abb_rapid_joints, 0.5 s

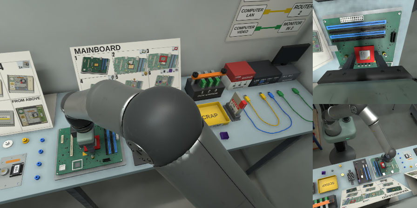R joints -45 46 -8 87 9 47 123, 498 372 27, 1 1 -100, -100 0 -1, 56. Torso joints 503. Base. Camera 135 258 668, 60 -20 -78, -24 -97 6
MoveAbsJ [-44.7,45.8,-8.5,87.3,8.6,46.8,123.0], vmax, fine, tool0;
g_MoveTo 55.6;
Set_torso [503.3];
Set_base [0.0,0.0,0.0];

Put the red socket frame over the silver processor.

MoveAbsJ [-44.7,46.1,-8.5,87.2,8.6,46.8,123.0], vmax, fine, tool0;
g_MoveTo 70.5;
Set_base [-0.1,0.0,0.0];
